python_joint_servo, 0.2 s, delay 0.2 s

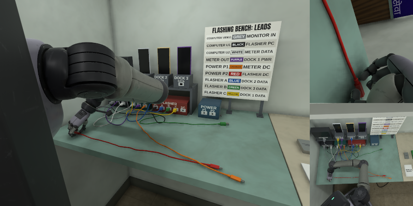R joints 60 42 102 100 -73 -64 -108, 411 10 1, 25 35 -90, -81 59 1, 10, tips 14 24 91, 14 55 92, 5 36 63, -8 34 55. Torso joints 739. Base. Camera -313 -234 362, 94 -14 -33, -16 -99 -5
arm.servo_j([1.043, 0.732, 1.776, 1.737, -1.267, -1.124, -1.877])
arm.gripper.move(0.010)
arm.move_thumb(0.014, 0.024, 0.091)
arm.move_index(0.014, 0.055, 0.092)
arm.move_middle(0.005, 0.036, 0.063)
arm.move_ring(-0.008, 0.034, 0.055)
torso.move(0.739)
base.move(0.000, 0.000, 0.000)

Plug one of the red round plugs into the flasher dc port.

arm.servo_j([1.041, 0.733, 1.773, 1.737, -1.269, -1.120, -1.879])
arm.gripper.move(0.003)
arm.move_thumb(0.014, 0.028, 0.090)
arm.move_index(0.014, 0.050, 0.091)
arm.move_middle(0.006, 0.036, 0.062)
arm.move_ring(-0.008, 0.033, 0.055)
